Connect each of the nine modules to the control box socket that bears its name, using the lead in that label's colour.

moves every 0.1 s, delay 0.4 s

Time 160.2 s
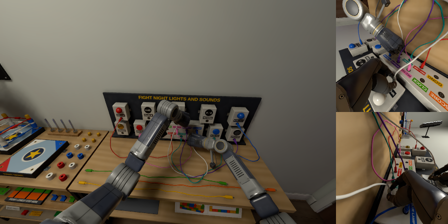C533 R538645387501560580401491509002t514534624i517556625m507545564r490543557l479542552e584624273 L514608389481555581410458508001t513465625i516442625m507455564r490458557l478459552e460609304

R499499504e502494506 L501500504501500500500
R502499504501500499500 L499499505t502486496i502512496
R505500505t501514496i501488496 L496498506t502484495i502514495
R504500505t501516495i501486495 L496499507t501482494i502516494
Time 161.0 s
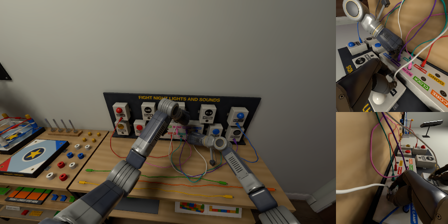C533 R538645391501560580401492508001t515534624i516556625m507545563r490543556l478542551e584622277 L514608393481555581410458508000t514464624i516442625m507455563r490457556l478458551e461607307

L498500505
Rt502523491 Lt502478491i504520491
R500500501t502522492i503480491 L498499502500500500500t501479492i503519492
R499500499500500500500t502521492i502480491 L499499499t501484495i503514495
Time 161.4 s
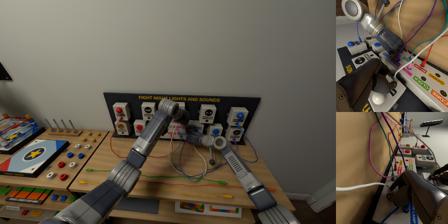C533 R538645391502560580401491508001t515534624i516556625m507545563r490543556l478542551e584621277 L515608393480555581410457507000t514464624i516443625m507455563r490457556l478458551e461607307

R500500499t502516495i503486495m500500502r500499502l500499501 L499500499t500495499i501505499
Rt501505498i501498498m499499504r500499504l501498506 Lt500501500i500499500
Rt500497500i498506500m499499509r500497507l501498505 Lt500502500i499498500
Rt500496500i498507500m500499509r500498507l500499503 Lt500503500i499497500
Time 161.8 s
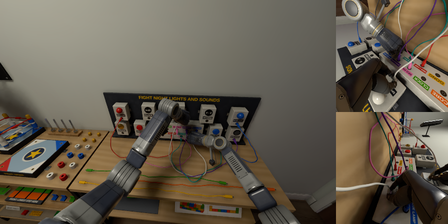C533 R538645391502560580401491509001t515534624i516556625m507545563r490543556l478542551e584622276 L515608392481555581410457507000t513464624i516443625m507455563r490457556l478458551e461607306

R499499499i498506500m500500506l500500502
Ri499502500
Rm500500501r500500502l501500502 L499498498t501502500i500499500m500499503r500501502l500500502
Rt499499500m500500501 Lt501501500i500499500m500500505r500502506l501502505
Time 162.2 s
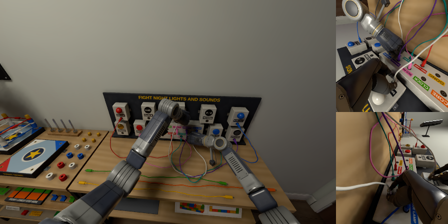C533 R538645390502560580401491509004t515533624i516560625m506543570r490540562l479539556e584622276 L515608392480555581410457507004t513467625i516441625m507455563r490457556l478458551e461607305

Rl500500502 Li500499500m500503506r500501504l500501503
R499500498500500499500 L499500498501501499500t501500500i500499500m499501506l501502505
R498501493505500493500l500500501 L498502493507504499500m499499504r500500502
R498503488510499487500 L497504488514507499500m500499503
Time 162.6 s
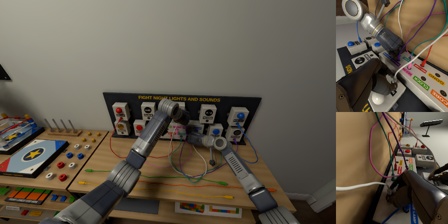C533 R538645390502560580401491509008t515530624i515563625m506543574r490540566l479539558e584622275 L514608392480555581410457507008t514469625i515438626m507455566r490458559l478459553e461607305

R497503485512499485500t500501500 L496505486517508499500m500500502r500500502l500500502
R497503486512499486500 L496504487517507499500r500500502
R497502491508500492500 L497502492511505499500m500500502r500500502
R499501497503500497500 Lr500500502
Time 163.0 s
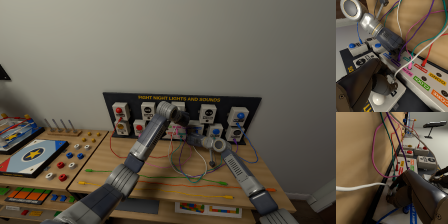C533 R538646388507553584400500508009t515530624i515563625m506543575r490540566l478539559e584624272 L514609389486546588410458508008t515469625i516437626m506456572r490459562l479461558e457614301

Lm500500501
Lr500501501
Lr500501501
L500499498
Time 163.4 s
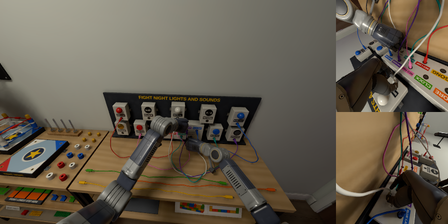C533 R538646385513542590401513508008t515531624i515563625m506543575r490540566l478539559e584628267 L514609387493531595410458508008t515469625i516437626m506456574r490459565l478461559e453622295

R499498498 L500498497
hold
hold
hold
R500499499502500497500t500502499i500498499 L499500500501500500500t500496499i500503499
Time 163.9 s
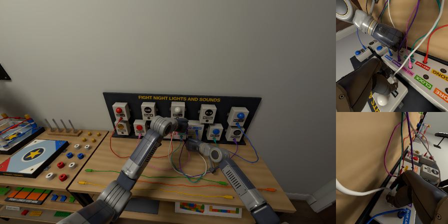C533 R538646385513542590401513508008t515531624i515563625m506543575r490540566l478539559e584628267 L514609387493532595410458508008t515469625i516437626m506456574r490460566l478461559e453622295

R501500499504500495500t501506498i501494498m500500497r500501498l501500498 L498501501t501493498i501506498m500500498r500500498l501500498
R501500499504500496500t500504500i500496500m499500500r500501500l501500500 L498500500501501500500t500495500i500504500m500501500r500500501l501500500
R500499499i500499501m500500501l500500501 Lm500500501r500500501
Rt500501501i500499501r500500501 L499499499t500498501i500501501r500500501l500500501
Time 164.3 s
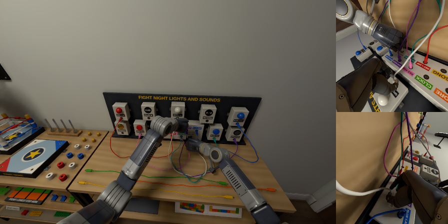C533 R538646385513541590401513508008t515531624i515563625m506543575r490540566l478539559e584628267 L514609386493531595410458508008t515469625i516437626m506456574r490460566l478461559e453622295

Rt500503500i501496500 Lt500496500i501504500
Rt500504500 Lt500499500i501505500
Rt500504500i501495500 Lt500498499i500502499
Rt500499500i500497500 Lt500493498i500505498m500500497r500500498l500500498
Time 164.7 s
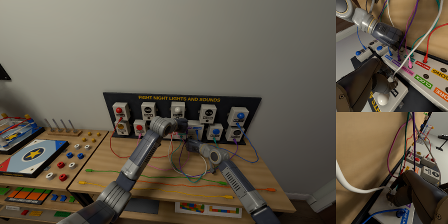C533 R538646385515537592402517509001t515535624i516559625m506543574r490541566l479539560e584629266 L513609387494530595410458508000t515464625i516442625m506456574r490460566l479461559e453622295

R499499499t500505499i500495499m500500499r500500499l501500499 Lr500500497
Rt501508498i501493498m500500497r500500497l501500497 Lt500492498i501505498m500500497r500500497l501500497
Rt500509498 Li501506498m500500497r500500497
Ri501493498m500500497r500500497l500500497 Lm500500497r500500497l501499498
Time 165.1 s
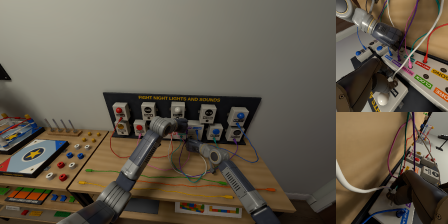C533 R538646385514537592402517509000t515537625i517556626m506543575r490540566l478539560e583629266 L513609387494530595410458508000t515463625i516444625m506456574r490460566l479461559e452622295

Rm500500497r500500497 Lm500500497r500500497l500500498
Rt500508497i501492497m500500497r500500497l500500498
Rm500500497r500500497l501501498 Lm500500497r500499498l500499498
Rt500509497m500500497l501501498
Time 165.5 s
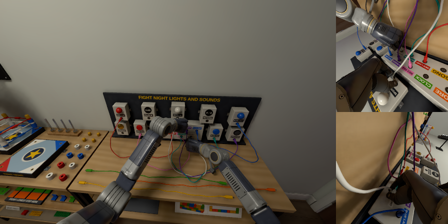C533 R538646385515537592402517509000t515538625i517555626m506543572r490540564l479539557e583629266 L513609387494530595410458508000t515461624i516443625m507456570r490460562l479461556e452622295

Ri501492497m500500497r500501498l500501498
L499500500m500500499r499499499
R500499500t501509498m500501498r500501498l500501499
hold
Li501507498r500499499
Lm500500499
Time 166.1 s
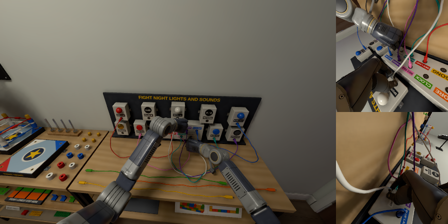C533 R538646385514537592402517509000t515538624i516555626m507544566r490541559l479540553e583629266 L513609387494530595410458508000t515461624i516443625m507456566r490459559l479459553e452622295

Ll500500499
R499500501 L499500501t500493498
R498500503 L499500503500499500500
R499500506 L499500506501499500500
R502500509501501500500 L498500510
R504500513 L497500515501499500500
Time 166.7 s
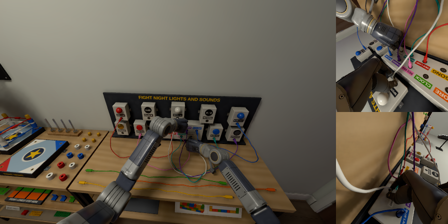C533 R538646385514537592402517509000t515538625i516555626m507545565r490541558l479541552e584629266 L513610387494530595410458508000t515461624i516444625m507456565r490458558l478459552e452622295

R505501517502501499500 L496499521502498500500
R506502517 L496498522
hold
R505501512 L497498517
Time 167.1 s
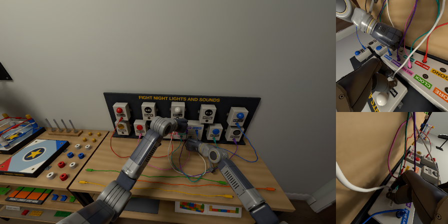C533 R538646388515537592402517509000t516538625i516554625m507545565r490541558l479541552e583628269 L513610389493530595410457507000t516461625i516444625m507456565r490458558l478459552e453622297

R503500506500501500500 L499497510501500500500
R501500503499500500500 L500497507500500500500
L499499507
L499499506501500499500
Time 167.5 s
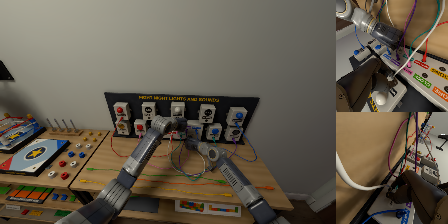C533 R538647390515536592402518509000t517538625i516554625m507545565r490541558l479541552e584627272 L514610392493530595410457507000t518462625i517445625m507456565r490458558l478459552e453621299

hold
L498499506
R501499503 L499499504
R500499499500500501500 L500498500500500500500
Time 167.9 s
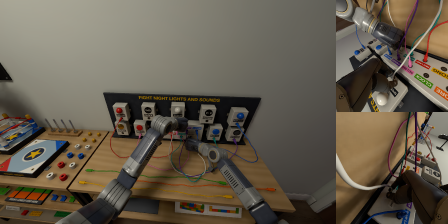C533 R538647388515537592402518508000t516538625i516555625m507545565r490541558l479541552e583628269 L514609390493530595410457507000t517462625i516444625m507456565r490458558l478459552e453621297

R499499497t499507497i501493498r499501500 L500498498t500496499i501503499
Rt499501498i500499499m500500502r499500503l500500502 L500498498t501500500i500501500
Rt499495500i499506500m500499507r500499504l501498506 Lt500501500i500499500
Rt500493500i499508500m500499504r500499507l500499504 Lt500503500i500497500
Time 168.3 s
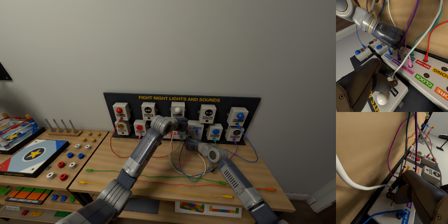C533 R538646387515537592402518509000t516538625i516555625m507545565r490541558l479541552e583628269 L514609389494530595410458507000t516462625i516444625m507456565r490458558l478459552e453621297

Rt500493500i499508500m500500502r500499505 Lt500504500i500496500
Rt500497500i499504500m500500502r500499503l500500502 Lt500507500i499494500m500500502r500500502l500500502
Ri500501500r500500502 Lt499505500i499496500m500499504r500500503
Lm500499504r500500504l501501505
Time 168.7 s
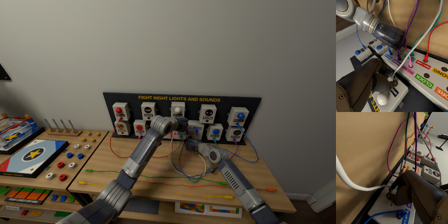C533 R537646386514537592402517509003t515534625i516559625m507544570r490541562l479540557e583628267 L514609388494530595410458507000t517463625i516442625m507456565r490458558l478459552e453621295

Rm500500502 Lm499499504r500500503
Rl500499501 Lm500502505l500500503
R497495495498502500500m499500502 L502495494500499499500m500502504r500500502l500500502
R494488488496506501500 L505488486500496498500m500501503
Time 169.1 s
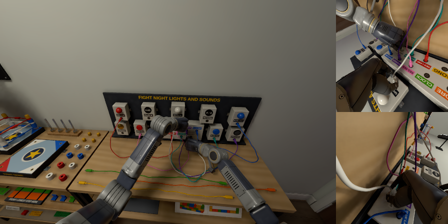C533 R537646386514537592402517508008t515531624i515563625m507544572r490540566l478540559e583628267 L514609388494530595410458507009t516469625i516437625m507455568r490458561l478460555e453621295

R493484481494511503500m500500501 L505486479500493497500r500500502
R495485476493515505500 L500490475501491497500r500501501l500501501
R498487475493517506500 L492494475501491497500r500501501
R500490476493517506500 L483497477501491496500r500501501
